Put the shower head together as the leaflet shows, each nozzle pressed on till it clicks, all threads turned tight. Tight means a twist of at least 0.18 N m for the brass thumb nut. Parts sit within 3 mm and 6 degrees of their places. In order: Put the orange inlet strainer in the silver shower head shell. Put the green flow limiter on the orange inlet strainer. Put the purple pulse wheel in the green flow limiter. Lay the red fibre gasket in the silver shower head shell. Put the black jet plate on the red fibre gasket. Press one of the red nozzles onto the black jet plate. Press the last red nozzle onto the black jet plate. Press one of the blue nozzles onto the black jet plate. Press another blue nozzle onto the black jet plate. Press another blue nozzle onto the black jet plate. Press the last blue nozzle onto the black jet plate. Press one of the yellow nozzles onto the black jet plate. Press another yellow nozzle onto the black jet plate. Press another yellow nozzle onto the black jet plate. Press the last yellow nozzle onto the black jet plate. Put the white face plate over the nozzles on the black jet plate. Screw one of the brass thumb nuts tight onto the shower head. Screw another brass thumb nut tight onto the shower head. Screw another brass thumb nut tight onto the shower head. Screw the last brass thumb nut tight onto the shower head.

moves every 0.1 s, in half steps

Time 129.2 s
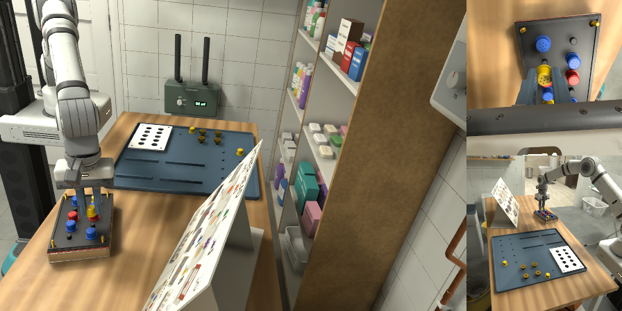C530 R433633403500600500403500475019e392540480

hold
hold
R498518501504500500500
R498532501510500501500
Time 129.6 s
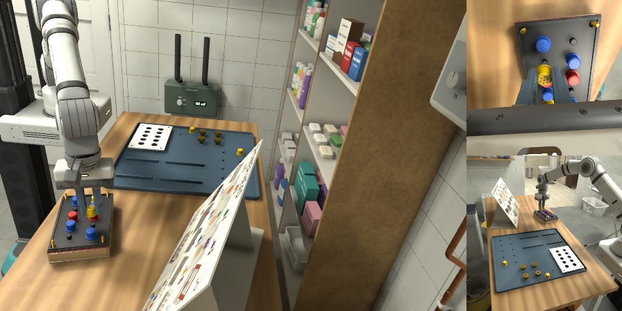C530 R433633403500600501403501475019e393541479

R499534498
R500526500
R499520503
R500520500
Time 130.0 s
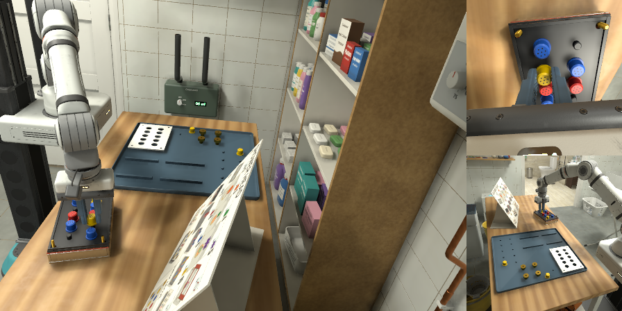C530 R432639403500600505403501475019e393545476

R502524499
R500528500
R500532500
R500534500
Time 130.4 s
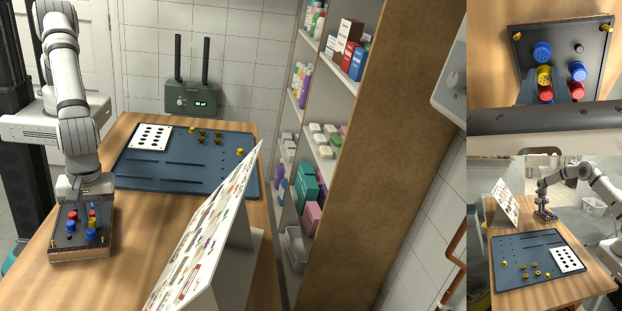C530 R432642403500600504403501475019e394546476

R500530500
hold
R498514501
R498504501
